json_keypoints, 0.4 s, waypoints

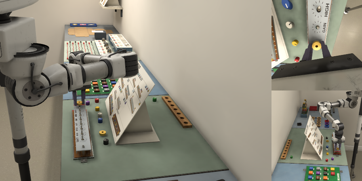R 264 510 60, 0 0 -100, -85 -53 0, 29. Base. Camera 570 -756 670, -2 92 -39, 100 4 4
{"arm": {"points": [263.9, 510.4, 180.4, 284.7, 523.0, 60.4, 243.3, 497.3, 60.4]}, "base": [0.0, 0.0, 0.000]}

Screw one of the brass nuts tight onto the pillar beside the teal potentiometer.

{"arm": {"points": [263.9, 510.4, 175.5, 272.6, 515.5, 55.5, 255.3, 504.8, 55.5]}, "base": [0.2, -0.3, 0.000]}
